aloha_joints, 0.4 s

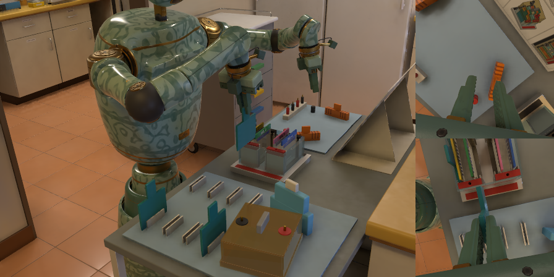R joints 100 33 -72 112 -118 112 -46, 442 -69 247, -1 26 -96, 100 -1 -1, 6. L joints 74 59 -49 114 129 -142 -43, 484 334 190, 14 11 -98, 58 -81 0, 24. Torso joints 260. Base. Camera 1043 -1094 725, -53 73 -43, 82 57 -5
[1.290, 1.031, -0.853, 1.998, 2.256, -2.487, -0.751, 0.21, 1.740, 0.579, -1.249, 1.956, -2.054, 1.955, -0.801, 0.05, 0.260, 0.000, 0.000, 0.000]

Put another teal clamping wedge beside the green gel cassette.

[1.288, 1.032, -0.852, 1.998, 2.256, -2.485, -0.752, 0.21, 1.781, 0.275, -1.270, 1.787, -2.093, 1.922, -0.647, 0.00, 0.260, 0.000, 0.000, 0.000]
